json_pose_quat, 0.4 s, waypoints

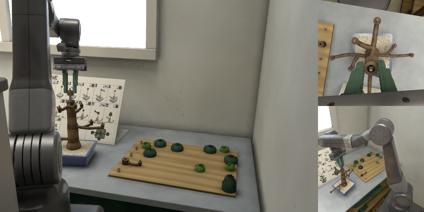R 536 81 281, -26 -2 -97, -7 100 0, 22. Base. Camera -518 -308 555, 95 5 -29, 6 -100 2
{"arm": {"position": [0.536, 0.081, 0.281], "rotation": [0.132, 0.037, -0.991, 0.004], "gripper": 0.022}, "base": [0.000, 0.000, 0.000]}

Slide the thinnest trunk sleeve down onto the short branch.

{"arm": {"position": [0.536, 0.081, 0.258], "rotation": [0.130, 0.037, -0.991, 0.004], "gripper": 0.016}}
